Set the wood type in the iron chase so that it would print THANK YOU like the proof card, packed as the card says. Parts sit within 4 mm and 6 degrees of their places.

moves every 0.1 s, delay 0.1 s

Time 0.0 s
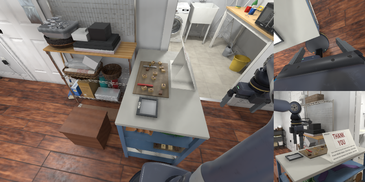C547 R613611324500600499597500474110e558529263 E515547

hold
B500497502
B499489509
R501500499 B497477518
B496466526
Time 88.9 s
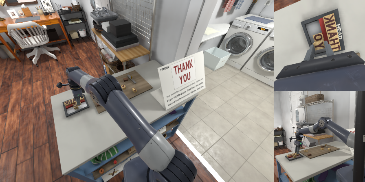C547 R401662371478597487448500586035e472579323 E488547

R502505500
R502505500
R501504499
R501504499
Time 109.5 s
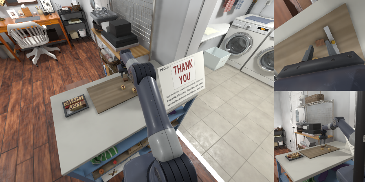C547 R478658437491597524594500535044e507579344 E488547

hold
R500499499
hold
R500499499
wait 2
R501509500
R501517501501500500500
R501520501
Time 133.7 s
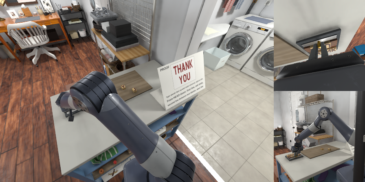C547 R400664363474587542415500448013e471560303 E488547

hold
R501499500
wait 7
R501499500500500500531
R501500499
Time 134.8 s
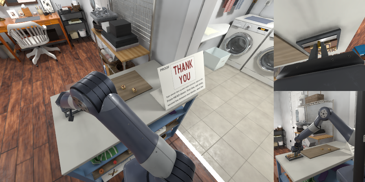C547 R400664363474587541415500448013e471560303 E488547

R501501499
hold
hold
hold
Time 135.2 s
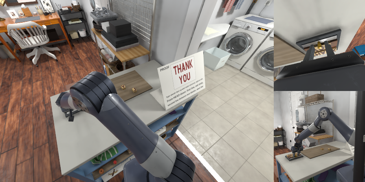C547 R400665363474587541415500448044e471561303 E488547

hold
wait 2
R502488500
R503472500500501500500
R515461504501505499500
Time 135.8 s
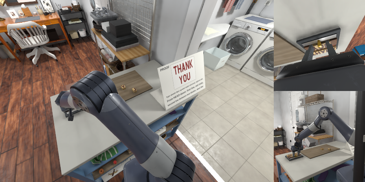C547 R400660363475587542415500448044e473558302 E488547

R532459510502511497500
R547464515502516495500
R556469518502520494500
R561473520501521493500
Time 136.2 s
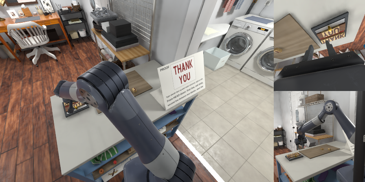C547 R418644369490587548405507468044e483548299 E488547

R562475520501522492500
R561475518501522492500
R561475517500521493500
R564474518500522493500
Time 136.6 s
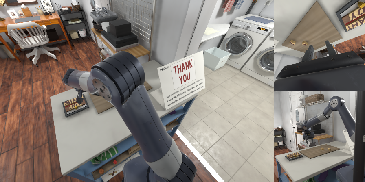C547 R445633377515587548401517500044e493542299 E488547

R562474517499522492500
R561474517499522492500
R562474517499521492500
R562474516498521493500
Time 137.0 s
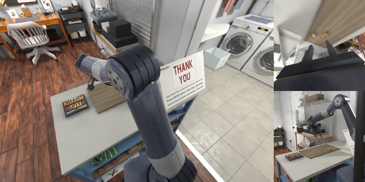C547 R471622384538584538409528530044e500540302 E488547

R562474516497522493500
R560474515497521493500
R559474515497521493500
R560474515496522493500
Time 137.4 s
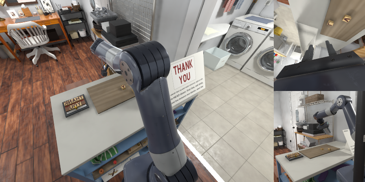C547 R497610391555581519425538555044e506541308 E488547

R560474515495522493500
R557477513496519494500
R553480510496517495500
R543489507497514496500
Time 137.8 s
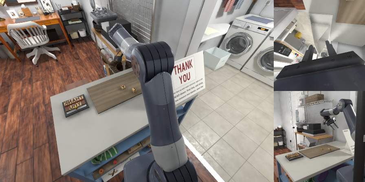C547 R521600396564577496448547571044e512546319 E488547

R535499504498509497500
R520503501499504499500
R508501499
hold
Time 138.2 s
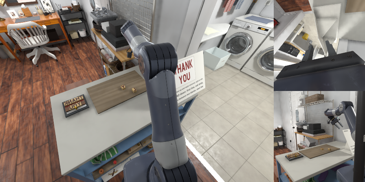C547 R530600397565575488455550574044e515548322 E488547

hold
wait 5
R507509497500501500500
R513518495500502499500
R517522494
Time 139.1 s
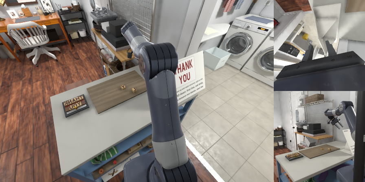C547 R532603397565575488456550575044e516548322 E488547

R517520495
R517519496
R515516496
R509509497
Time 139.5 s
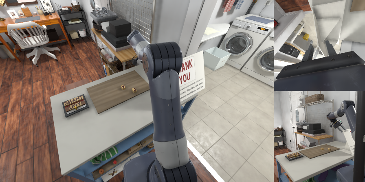C547 R539612395565575487457550575044e519547322 E488547

hold
hold
hold
R500499499500500500460
R500499499500500500460
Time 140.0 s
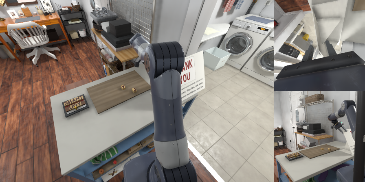C547 R541614395565575487457550575043e519547322 E488547

R501499499500500500462
hold
hold
hold
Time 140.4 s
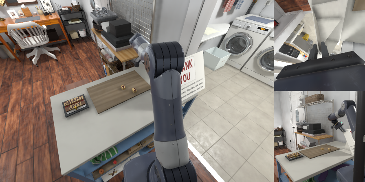C547 R541614395565575487457550575006e519547322 E488547

hold
hold
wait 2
B499503500
B496511500
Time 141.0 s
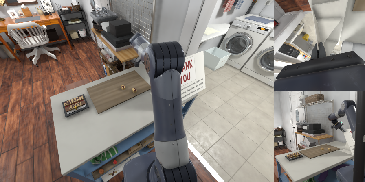C547 R541614394565575487457551575003e519547321 E488547

B492522500
B488533501
B485543501
R498499499 B482551501
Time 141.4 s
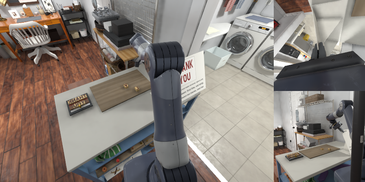C547 R541614394565575487457551575003e516547320 E488547

B480557500
B479559501
B479560501
B479560501
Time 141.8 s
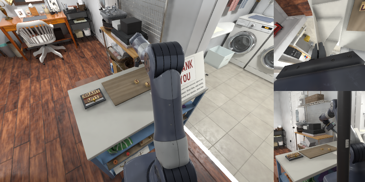C547 R540614394565575487457551575003e516547320 E488547

B480556501
B482550500
B485542500
B488534501
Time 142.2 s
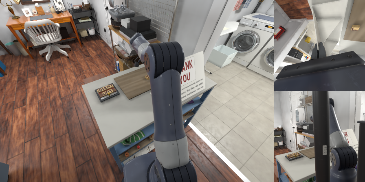C547 R541614395565575487457551575003e519547322 E488547

B493522501
B496511500
hold
hold
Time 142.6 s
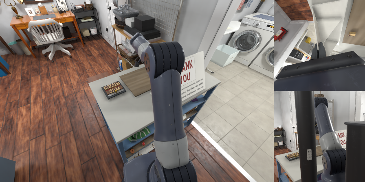C547 R541614395565575487457550575003e520547322 E488547

hold
hold
hold
R501499499500500500540
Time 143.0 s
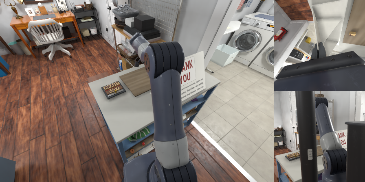C547 R540614395565575487457551575003e519547322 E488547

R501499499500500500540
R500499499500500500539
hold
hold
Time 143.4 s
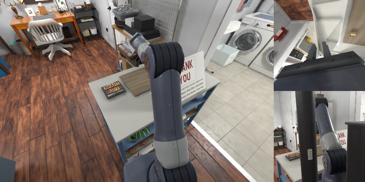C547 R540613395565575487457551574032e519547322 E488547

hold
hold
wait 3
R498496499
R490487501
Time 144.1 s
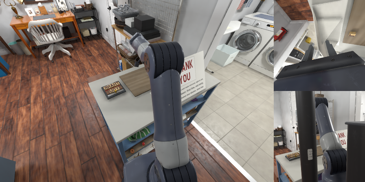C547 R540613395565575487457551574044e519547322 E488547

R481476503
R475466503
R475460503
R481457503
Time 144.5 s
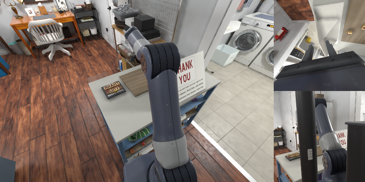C547 R531602396565575487457551575044e515548322 E488547

R489461501
R495473499501500500500
R499489499
hold
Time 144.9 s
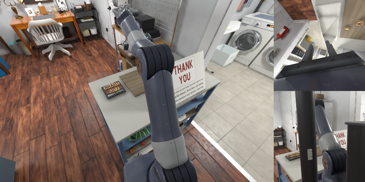C547 R526588397565575488456550575044e513549323 E488547

hold
hold
hold
R501499499
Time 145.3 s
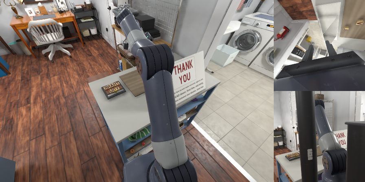C547 R527588397565575488457550575044e513549323 E488547

hold
hold
hold
hold
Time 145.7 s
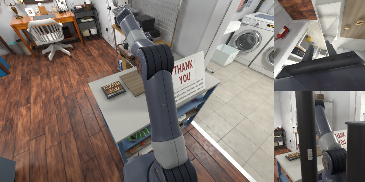C547 R527588397565575488457550575044e513550323 E488547

hold
hold
hold
hold
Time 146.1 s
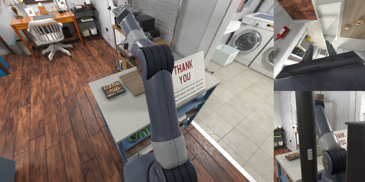C547 R527588397565575488457550575044e513550323 E488547

done
